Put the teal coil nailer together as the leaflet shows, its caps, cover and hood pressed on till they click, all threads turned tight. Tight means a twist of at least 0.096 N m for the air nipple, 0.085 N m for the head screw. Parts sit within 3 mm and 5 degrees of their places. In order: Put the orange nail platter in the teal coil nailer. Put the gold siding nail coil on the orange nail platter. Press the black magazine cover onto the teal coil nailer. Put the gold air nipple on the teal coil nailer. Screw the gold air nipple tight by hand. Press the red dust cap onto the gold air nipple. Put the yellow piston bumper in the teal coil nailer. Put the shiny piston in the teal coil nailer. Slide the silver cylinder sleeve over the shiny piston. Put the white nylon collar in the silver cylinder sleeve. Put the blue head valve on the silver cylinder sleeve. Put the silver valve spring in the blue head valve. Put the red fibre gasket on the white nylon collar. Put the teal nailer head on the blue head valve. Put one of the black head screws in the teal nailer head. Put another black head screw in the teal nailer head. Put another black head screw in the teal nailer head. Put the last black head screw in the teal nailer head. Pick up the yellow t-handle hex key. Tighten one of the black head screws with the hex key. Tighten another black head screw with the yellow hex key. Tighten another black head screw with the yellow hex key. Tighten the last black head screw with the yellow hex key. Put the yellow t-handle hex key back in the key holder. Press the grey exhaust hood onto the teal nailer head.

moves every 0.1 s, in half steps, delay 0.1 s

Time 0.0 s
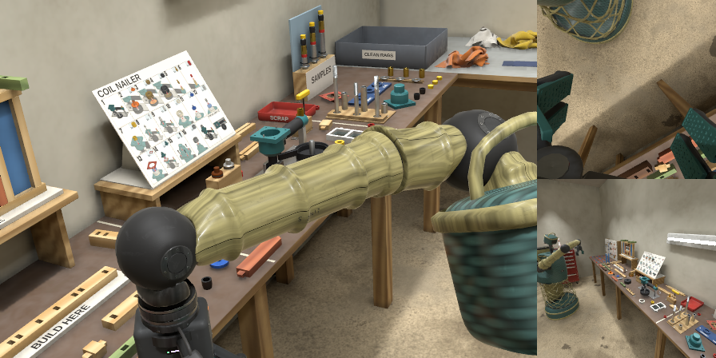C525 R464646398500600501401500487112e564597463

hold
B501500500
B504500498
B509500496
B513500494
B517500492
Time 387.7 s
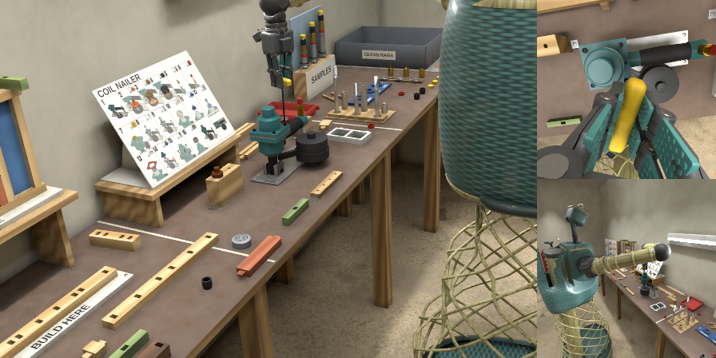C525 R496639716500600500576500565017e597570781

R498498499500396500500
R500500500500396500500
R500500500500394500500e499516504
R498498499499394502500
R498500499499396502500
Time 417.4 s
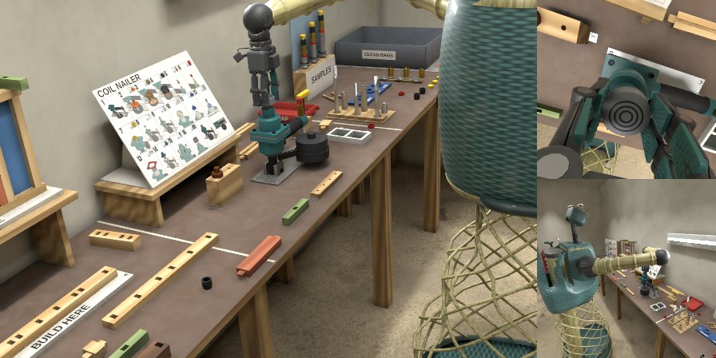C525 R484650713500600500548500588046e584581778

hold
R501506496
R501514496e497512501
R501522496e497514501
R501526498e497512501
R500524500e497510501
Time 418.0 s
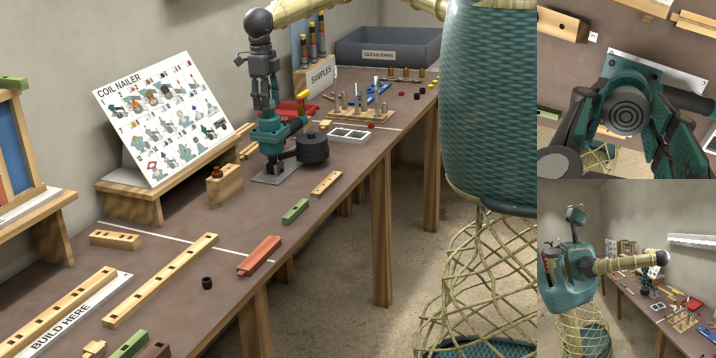C525 R484654713500600500548500588046e584583779

R498520499e499512502
R498512499
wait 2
R498510499
R498518499
R498526499
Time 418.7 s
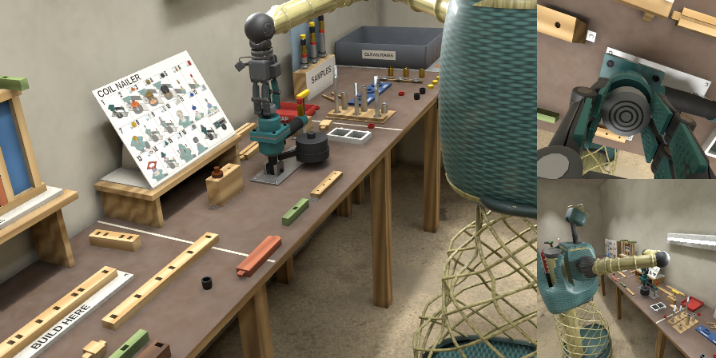C525 R484657713499600501548500588046e584585779

R498534499
hold
hold
R498514499
R498498499
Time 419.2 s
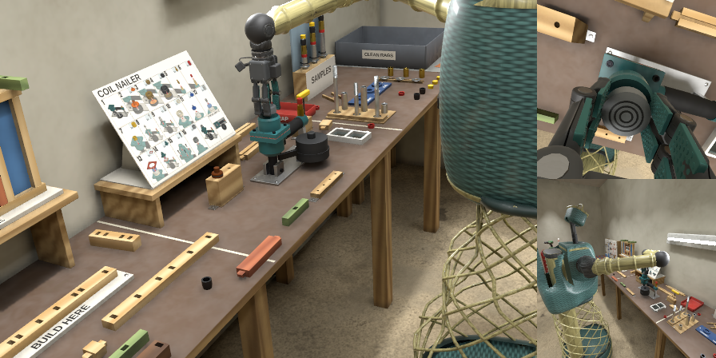C525 R485657713499600501548500588046e583585779

R498494499498500499500
hold
hold
R497496498498500499516
R497498498
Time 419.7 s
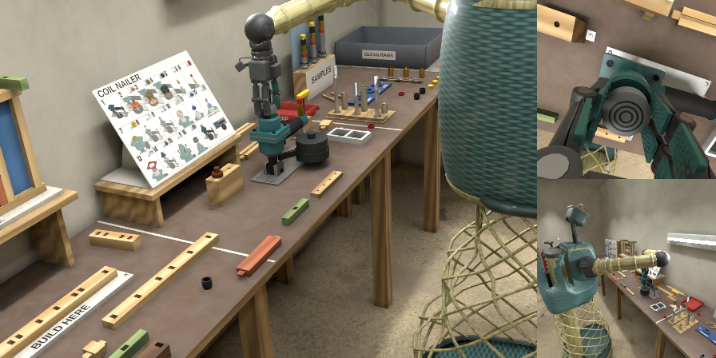C525 R485657713500600501548499588047e584584779

hold
hold
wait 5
R502500501
hold
hold
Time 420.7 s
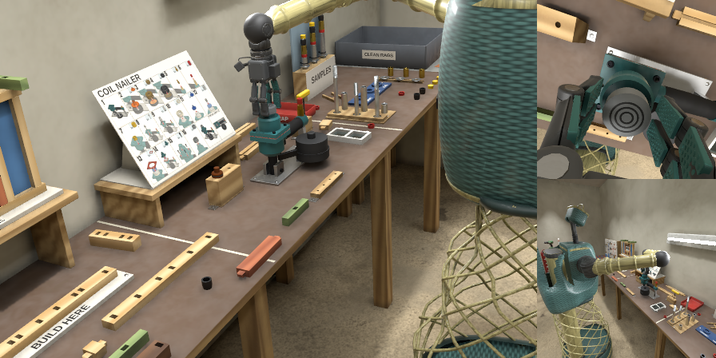C525 R484657713500600500548500588062e583584779

hold
R501478498
R502452497
R509430494
R521420487e515474503
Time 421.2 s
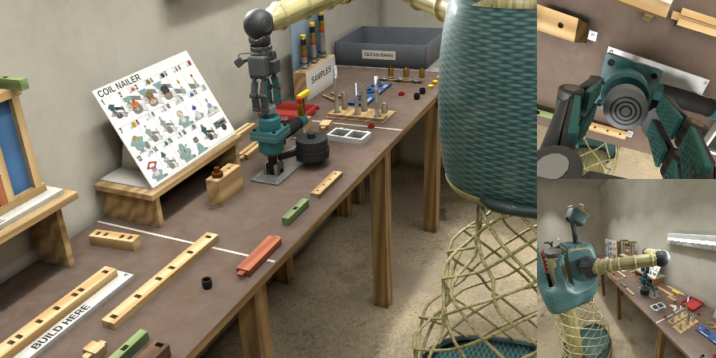C525 R485652713500600500548500588062e584582779

R536422478
R550432471
R557440468
R555448467
R544462474
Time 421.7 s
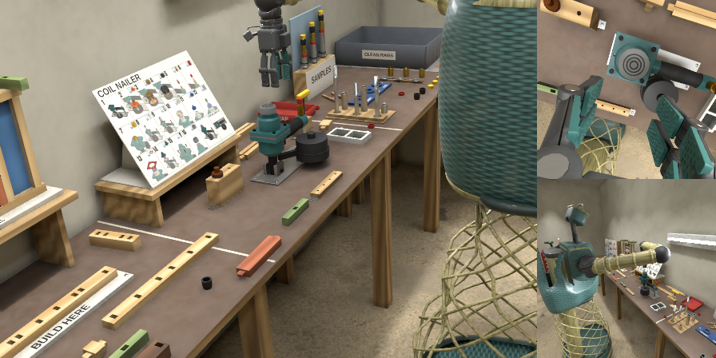C525 R495633707500600500548500588062e590574780

R529474481
R515488488
R505496496
hold
hold
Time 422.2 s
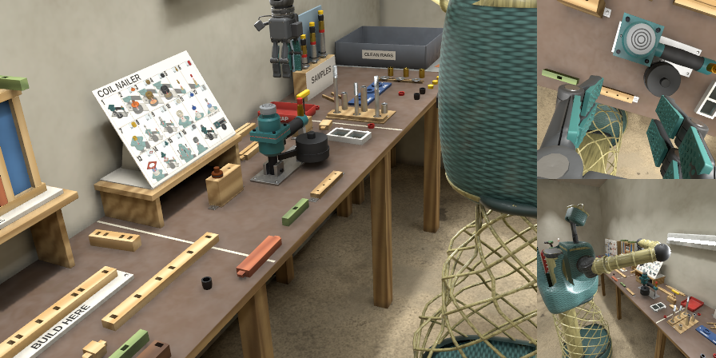C525 R502627703500600500548500588062e594571780

hold
hold
hold
hold
hold
